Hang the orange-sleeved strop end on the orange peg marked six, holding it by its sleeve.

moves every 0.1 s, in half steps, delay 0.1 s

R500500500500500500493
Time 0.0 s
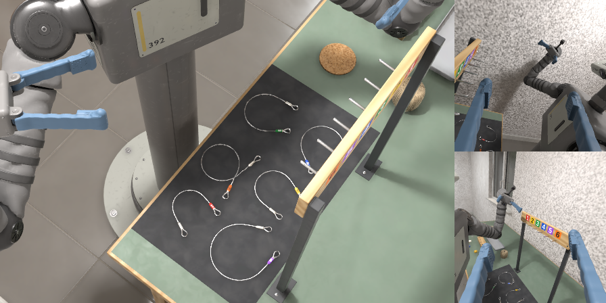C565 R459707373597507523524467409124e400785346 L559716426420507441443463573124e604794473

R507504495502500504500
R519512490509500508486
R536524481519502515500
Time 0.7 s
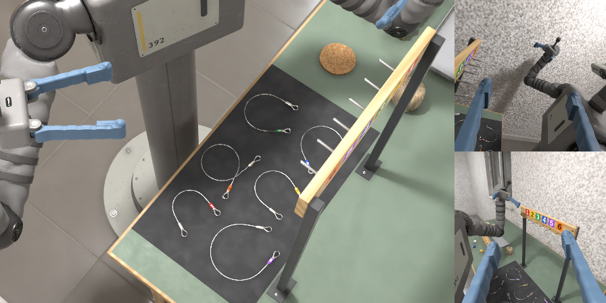C565 R466711369596514524527481405103e399785346 L559716426420507440443463573124e604794473

R574558466539510533494
R572562470540512534500
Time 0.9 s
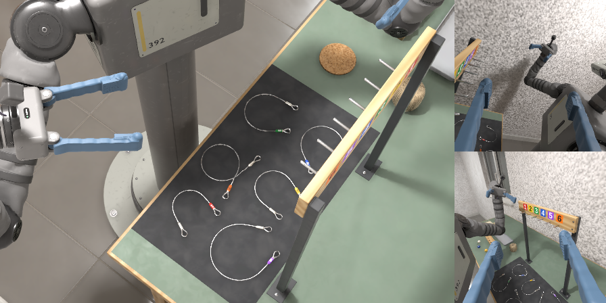C565 R471715366595520524526493404096e399785346 L559716426420507441443463573124e604794473

R571562471540514534493
R569564475539516533500
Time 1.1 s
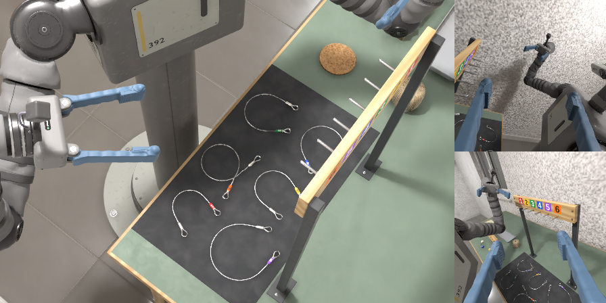C565 R477720364593526524524506403090e400784346 L559716426420507440443463573124e604794473

R570566478539518533493
R568570481539518533500e520498493
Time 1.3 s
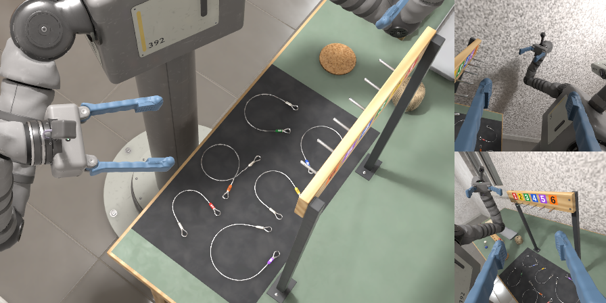C565 R483724362592532524519518403083e401784345 L559716426420507441443463573124e604794473

R566572485538520535493e525498493
R564572488536520534500e527498492
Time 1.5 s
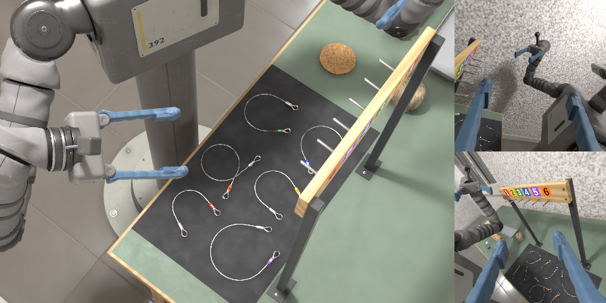C565 R488730360589538523512529405076e402784345 L559716426420507441443463573124e604794473

R563574490533522535493e527496492
R560576492533524535500e527496492
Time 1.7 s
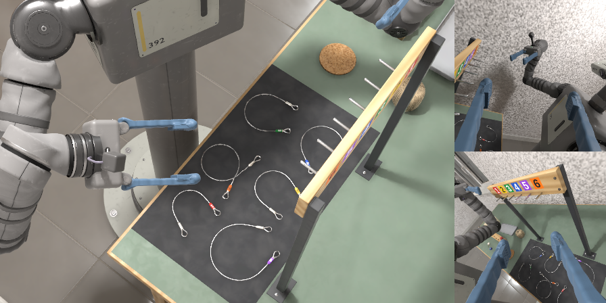C565 R493735359587544523504540408069e404784344 L559716426420507441443463573124e604794473

R558578496532526537493e529498493
R555580501530526536500
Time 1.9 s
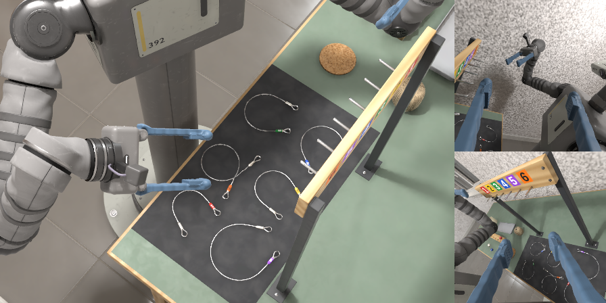C565 R498741359583550522495548412062e406783343 L559716426420507441443463573124e604794473

R553582505529528535493
R551584508529528535500
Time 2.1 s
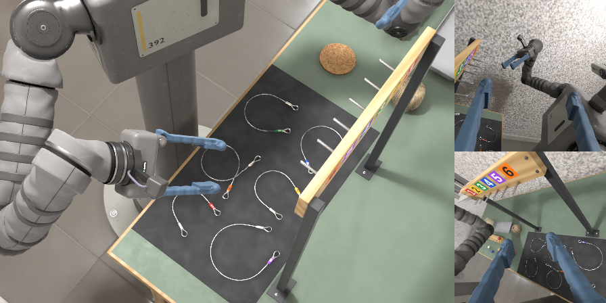C565 R502747358580556521484554417055e409783343 L559716426420507441443463573124e604794473

R549586511526530535494
R547588515526532535500
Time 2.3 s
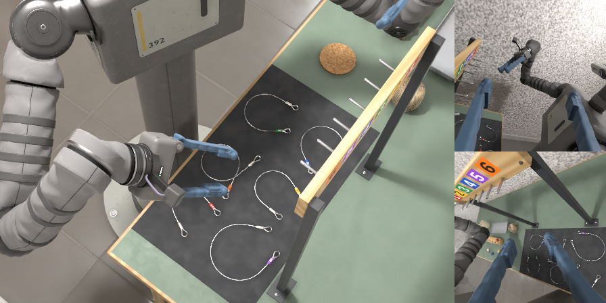C565 R506754359576562520473558423048e411783343 L559716426420507441443463573124e604794473

R542590519523532536493e542504499
R538592522521534535500e543508501
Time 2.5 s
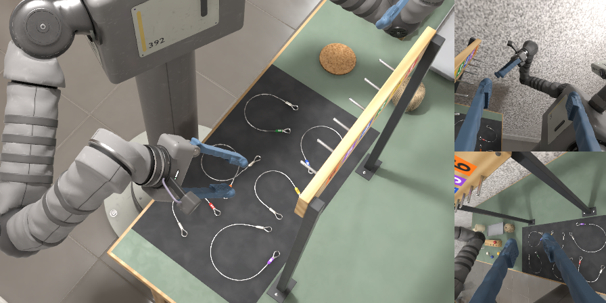C565 R510761360571568519461560430042e414783342 L559716426420507441443463573124e604794473

R534594526521534535493e544512504
R530598528519536536500
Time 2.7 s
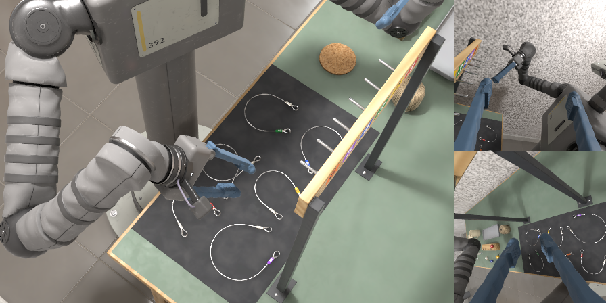C565 R513768362566573517449560438035e417784342 L559716426420507441443463573124e604794473

R527600534517536535493
R522602538517538535500e528500500
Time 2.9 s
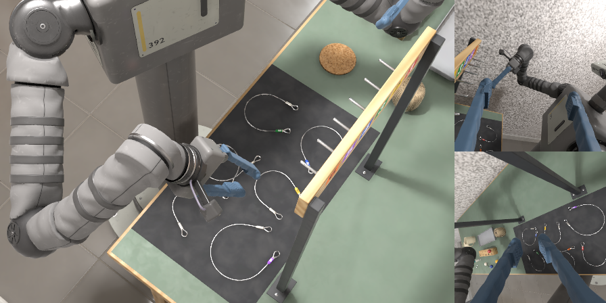C565 R516775364560578516438558447028e420785343 L559716426420507441443463573124e604794473

R518604542515538534493e521492496
R512606544515540534500e514482492
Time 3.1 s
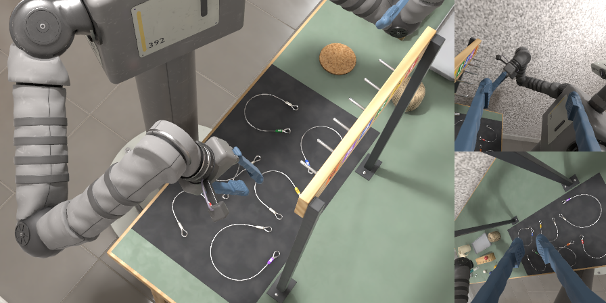C565 R518783366554583514428554456021e423786343 L559716426420507441443463573124e604794473

R507608545514540533500e513476489
R502610549514542533500e517482491
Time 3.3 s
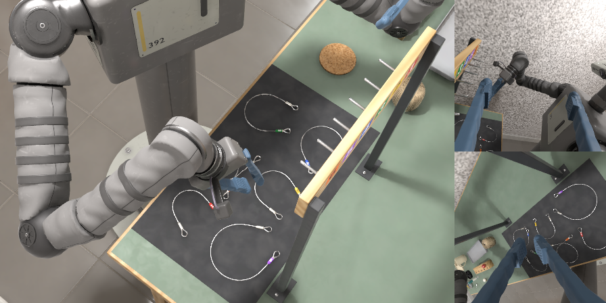C565 R519791370547587512419548466014e424784343 L559716426420507441443463573124e604794473

R496612551512542532500e520484493
R492616555512542532500e526484494
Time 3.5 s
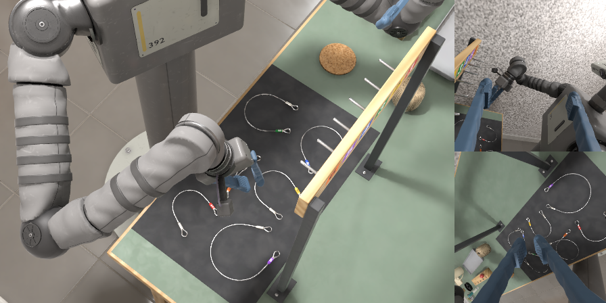C565 R520800373540591510412542477014e426783342 L559716426420507441443463573124e604794473

R488616558510542531500e530486496
R483618562507542532500e538490498
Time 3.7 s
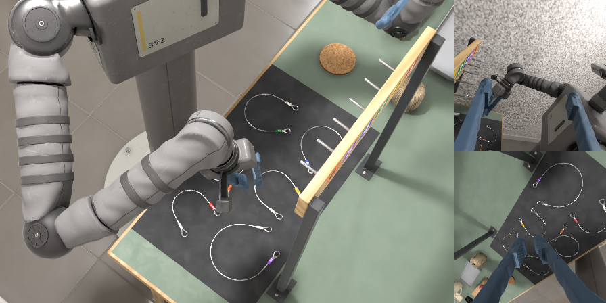C565 R519809377533594509407534489014e427782341 L559716426420507441443463573124e604794473

R481618565507542532500e546492501
R479622566505542532500e554490503
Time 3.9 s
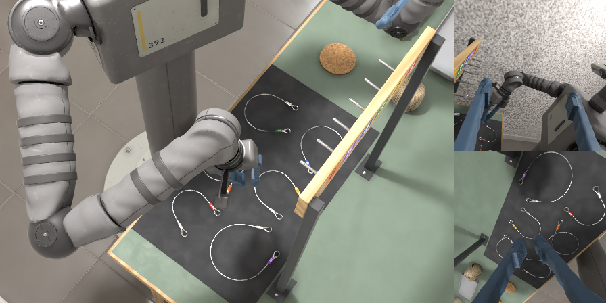C565 R518818382526596508404526500014e430781341 L559716426420507441443463573124e604794473

R478622568503544531500e563490506
R476620567499542530500e568500513
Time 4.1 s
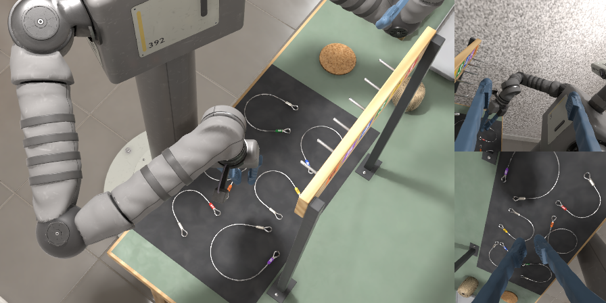C565 R517827387519598506402518512014e434780341 L559716426420507441443463573124e604794473

R478612563497540526500e570506519
R483596555494532522500e569506521
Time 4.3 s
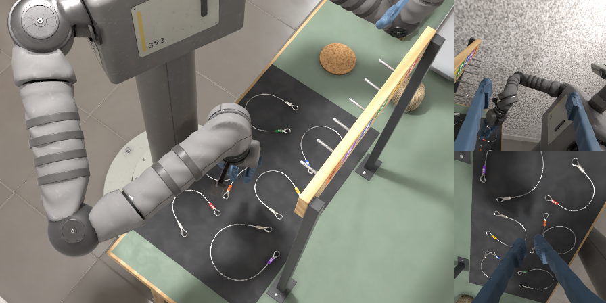C565 R515837393511599505403509523014e439779342 L559716426420507441443463573124e604794473

R488578546493526517500e563502519
R493554533494518510500e548498513
